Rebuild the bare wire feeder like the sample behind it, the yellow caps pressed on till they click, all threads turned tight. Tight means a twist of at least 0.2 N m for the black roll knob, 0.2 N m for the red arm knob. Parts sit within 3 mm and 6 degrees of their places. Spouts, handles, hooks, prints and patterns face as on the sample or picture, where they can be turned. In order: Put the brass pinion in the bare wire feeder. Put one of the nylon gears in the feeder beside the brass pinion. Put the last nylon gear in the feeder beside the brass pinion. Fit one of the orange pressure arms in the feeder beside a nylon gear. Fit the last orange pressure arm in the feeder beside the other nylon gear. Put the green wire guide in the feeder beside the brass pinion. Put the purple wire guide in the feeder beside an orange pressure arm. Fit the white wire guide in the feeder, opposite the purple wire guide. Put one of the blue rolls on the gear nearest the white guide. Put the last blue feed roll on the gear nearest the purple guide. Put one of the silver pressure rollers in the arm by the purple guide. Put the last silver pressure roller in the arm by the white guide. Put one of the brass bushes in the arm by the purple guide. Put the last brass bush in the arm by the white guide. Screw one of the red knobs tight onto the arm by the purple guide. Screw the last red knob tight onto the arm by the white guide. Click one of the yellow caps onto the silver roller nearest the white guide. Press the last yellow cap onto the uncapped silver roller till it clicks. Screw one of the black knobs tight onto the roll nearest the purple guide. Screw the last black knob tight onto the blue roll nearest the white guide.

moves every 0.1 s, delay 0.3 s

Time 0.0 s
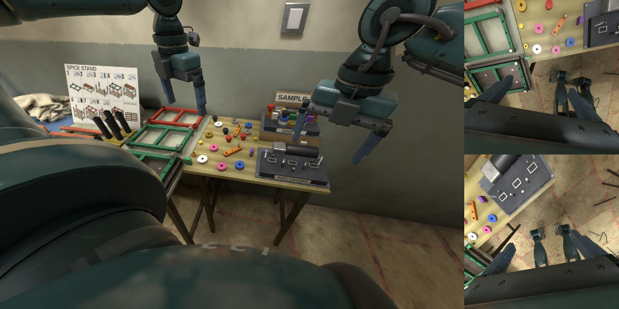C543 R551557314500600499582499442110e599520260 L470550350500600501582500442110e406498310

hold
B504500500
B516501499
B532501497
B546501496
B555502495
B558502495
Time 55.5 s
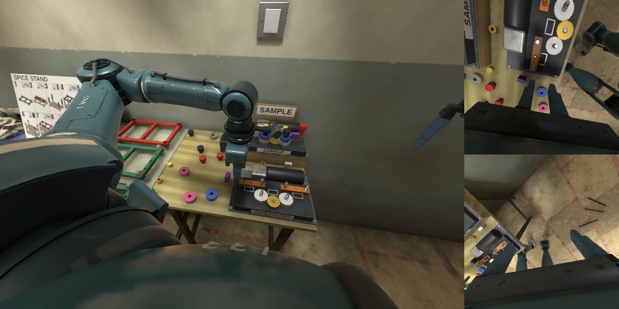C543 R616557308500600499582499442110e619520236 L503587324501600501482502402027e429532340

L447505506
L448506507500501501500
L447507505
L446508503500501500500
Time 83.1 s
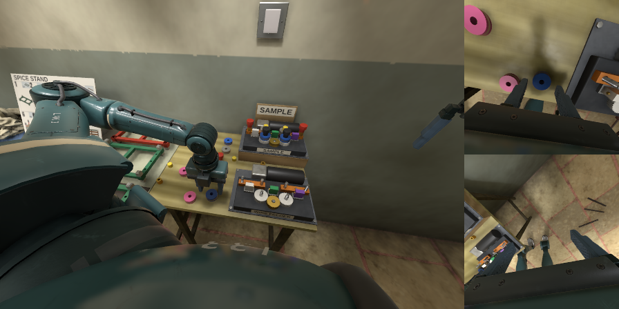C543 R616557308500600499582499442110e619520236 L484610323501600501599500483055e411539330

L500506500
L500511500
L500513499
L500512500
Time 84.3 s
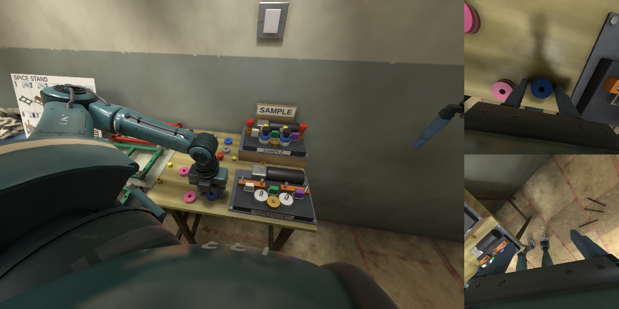C543 R616557308500600499582499442110e619520236 L484617323501600501599500483055e412541331

hold
hold
hold
L501490500
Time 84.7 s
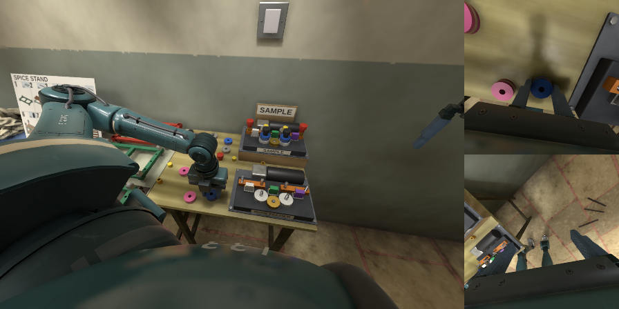C543 R616557308500600499582499442110e619520236 L484617323501600501599499483040e412541330

L502479499
L509468498e504489504
Re500498500 L517461498e514485510
L528460496
L538463494
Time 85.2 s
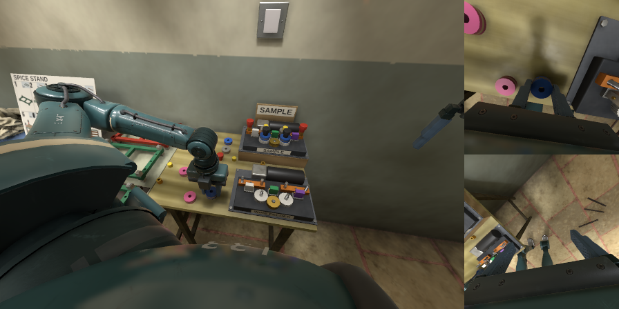C543 R616557308500600499582499442110e619520236 L485612323502600501599499483040e411540330

L546468493
L550475493
L551484492e559485516
L550493492500499500500e558488511
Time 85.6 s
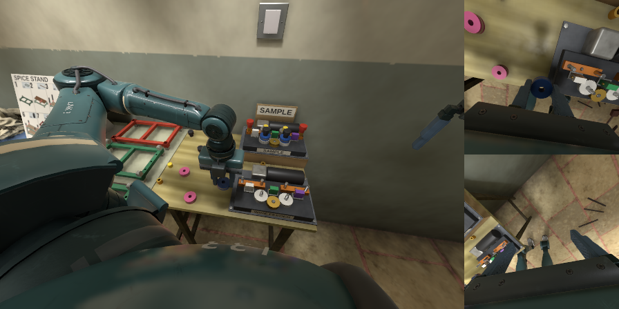C543 R616558308500600499582499442110e619520236 L497596321501600501599499483040e421534336

L542503494
L530510496
L516514498
L506513499
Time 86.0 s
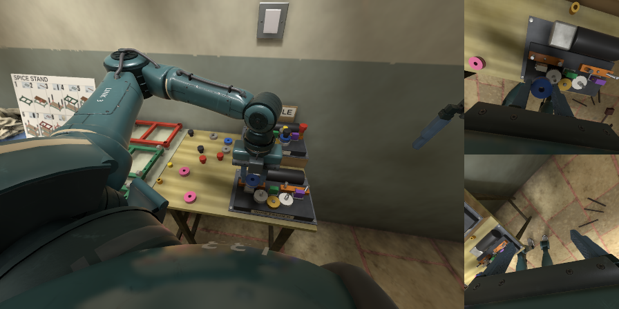C543 R616557308500600499582499442110e619520236 L518590318500600501599500484040e446528344

L500510500
L499507500
hold
L500501500
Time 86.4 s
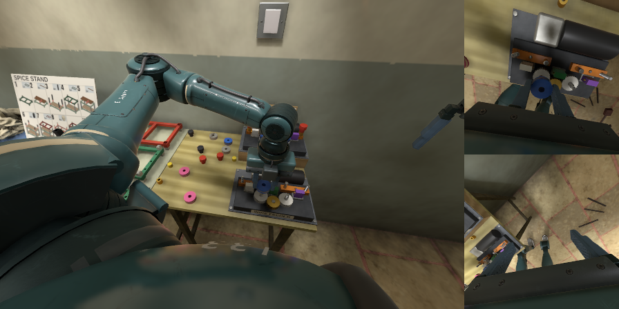C543 R616557308500600499582499442110e619520236 L524596317501600501599499484040e455530345

hold
hold
L500503500
L501507500
L501510500
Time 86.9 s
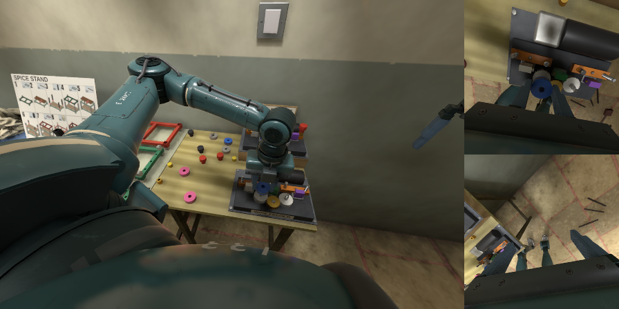C543 R616557308500600499582499442110e619520236 L524597317501600501599499484040e455531345

L500511500
L499512500
L500513500
L500511500
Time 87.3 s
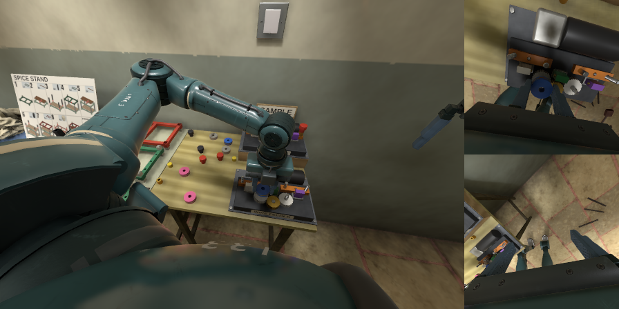C543 R616557308500600499582499442110e619520236 L525600317501600501599499484040e456532345

L500508500
hold
hold
hold
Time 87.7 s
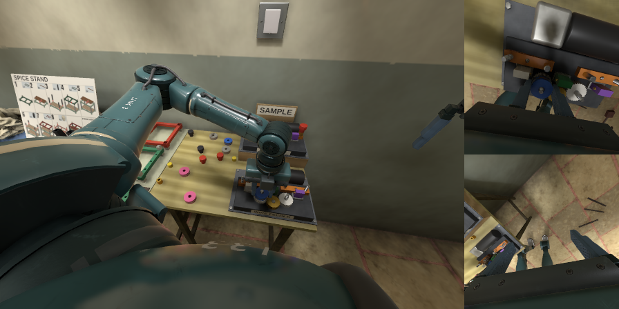C543 R616557308500600499582499442110e619520236 L525605317501600501599499484040e456535345

L500501500500501500510
L500499500500501500506
L500491500
L500482502
L496476513e488487499
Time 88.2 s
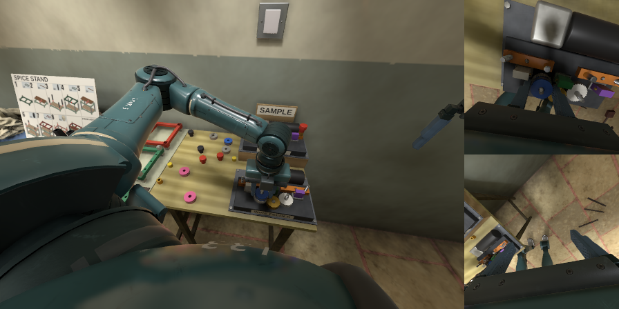C543 R616557308500600499582499442110e619520236 L525606317501600501599499483046e456535346

L492475525e479485498
L487478537
L485483544499499501504
L483487549
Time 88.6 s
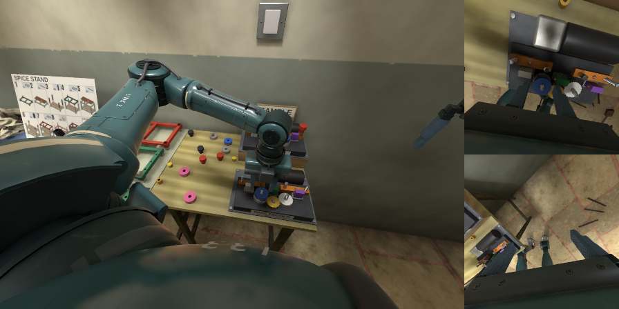C543 R616558308500600499582499442110e619520236 L523598321501600501599499483046e454533345

L483491551500500500506
L482494552
L482497551
L482500550e492501498
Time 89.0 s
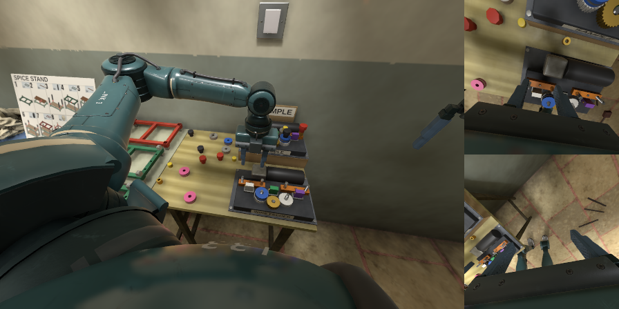C543 R616557308500600499582499442110e619520236 L517591339500600500599500484052e443530344

L482502551501500500503e496500499
L483504550e499501500
L483507550
L483511550
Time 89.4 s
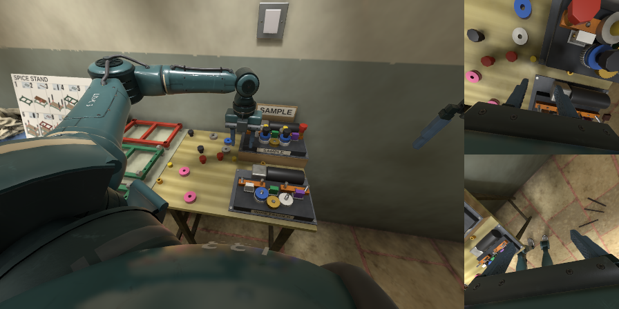C543 R616557308500600499582499442110e619520236 L510590361501600500599499484055e437531342

L483515548
L485521543
L487526537
L491528526
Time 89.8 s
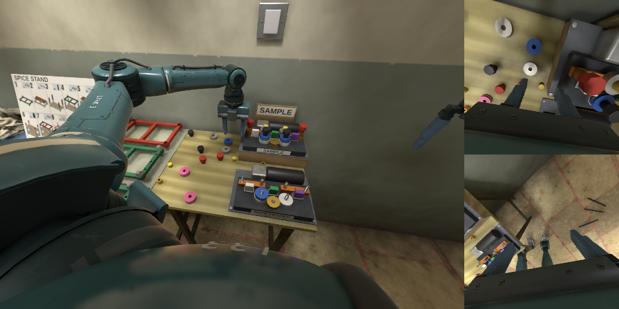C543 R616557308500600499582499442110e619520236 L502593382501600500599499484055e437533343

L495526515
L499521506
L500515502
L501510500
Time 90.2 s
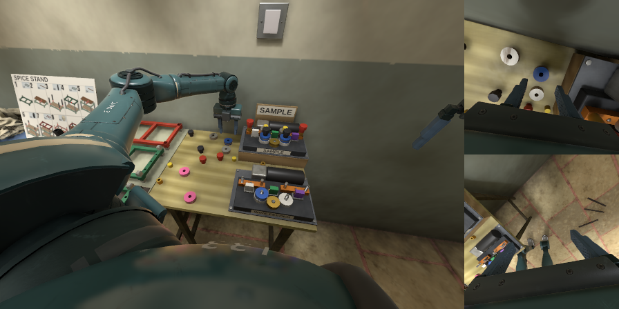C543 R616557308500600499582499442110e619520236 L497604395501600500599499484055e442538344

L501506500
L500503500e502497501
L500501500
hold
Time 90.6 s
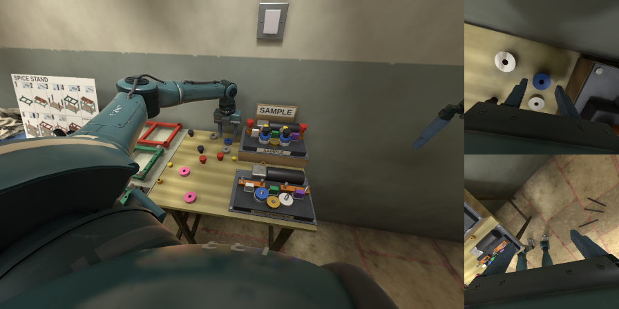C543 R616557308500600499582499442110e619520236 L497610396501600501599499484055e444541344

hold
L500506500
L500511500
L499514499
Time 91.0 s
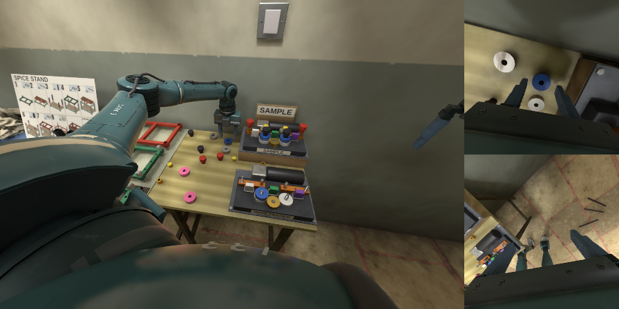C543 R616557308500600499582499442110e619520236 L497610396501600501599499484055e444540344

L500512500500501500500
L500509500
L500506500
hold
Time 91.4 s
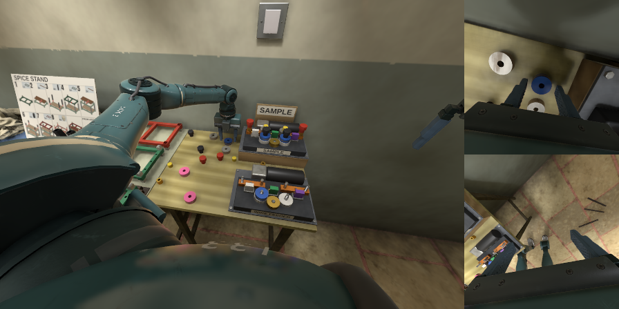C543 R616557308500600499582499442110e619520236 L497615396501600501599499483055e445542344

L500501500
L500500500500500500481
hold
L500500500
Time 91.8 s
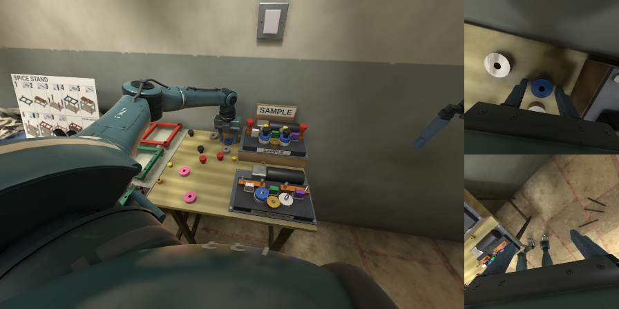C543 R616557308500600499582499442110e619520236 L497617396501600501598499483055e445543344

hold
hold
hold
L500491500
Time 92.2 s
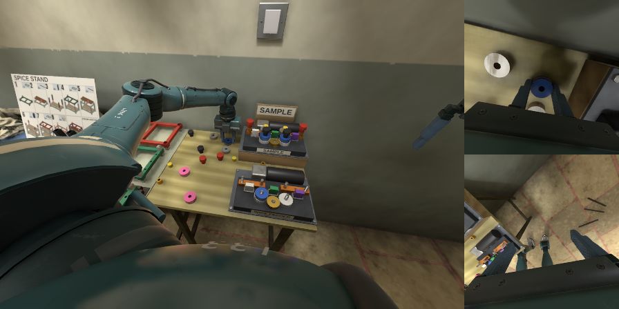C543 R616557308500600499582499442110e619520236 L497617396501600501598499483040e445543344

L500480499
L502467497
L504458495
L507451489
L509450483e493478498
L514453475e495479498
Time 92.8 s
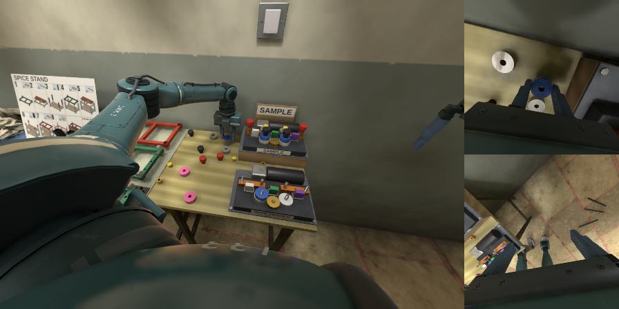C543 R616557308500600499582499442110e619520236 L497610396501600501598499483040e443540344

L517458469e497481498
L521465463e499484498
L523472460e502488499
L525480456e506490500
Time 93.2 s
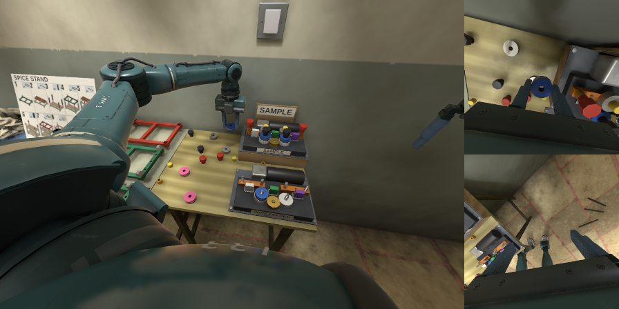C543 R616557308500600499582499442110e619520236 L501590389501600501598499483040e440532343

L526485454e507491500
L527491452e512492501
L528495451e516495502
L527500452e518495502
